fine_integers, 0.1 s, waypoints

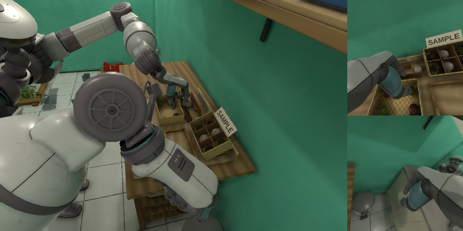R 755 -525 274, 0 0 -100, 86 -50 0, 4, tips 21 40 153, 24 76 154, 9 54 93. L 795 4 103, 13 -20 -97, -89 -46 -2, 23, tips 21 -28 153, 23 -88 155, 8 -54 93. Base. Camera 707 -678 649, 7 74 -67, 100 -5 6
75548,-52535,27360,-27179,-15649,-7,443,2144,4000,15271,2402,7555,15447,876,5409,9251,79500,393,10344,25769,-15666,3286,2335,2132,-2761,15310,2253,-8849,15502,846,-5424,9269,0,0,0

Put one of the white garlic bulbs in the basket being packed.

75579,-52539,27328,-27185,-15648,0,442,2160,3996,15269,2401,7570,15448,876,5408,9260,83397,-549,9873,20256,-20752,3813,2406,2146,-2723,15312,2247,-8895,15499,820,-5484,9255,-43,1,-2
